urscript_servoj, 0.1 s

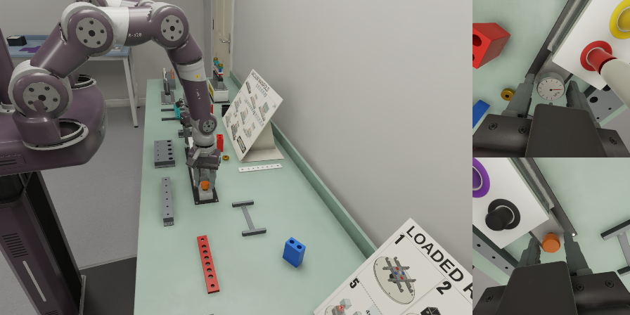R joints -10 45 31 92 0 12 -52, 422 -126 858, 0 0 -100, 88 -47 0, 40. L joints -2 40 46 73 1 21 -73, 452 177 859, 0 -1 -100, -96 -27 0, 53. Torso joints 802. Base. Camera 241 -871 1436, 30 79 -53, 94 -34 4
servoj([-0.1735, 0.7889, 0.5491, 1.5976, -0.0042, 0.2020, -0.9008]) # right
rq_move(147) # right
servoj([-0.0278, 0.6902, 0.8113, 1.2772, 0.0152, 0.3617, -1.2819]) # left
rq_move(111) # left
set_torso([0.802])
set_base([0.000, 0.000, 0.0000])

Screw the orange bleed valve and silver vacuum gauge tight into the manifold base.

servoj([-0.1775, 0.7865, 0.5541, 1.6015, -0.0304, 0.1898, -1.3162]) # right
servoj([-0.0290, 0.6915, 0.8062, 1.2834, 0.0154, 0.3574, -0.8096]) # left
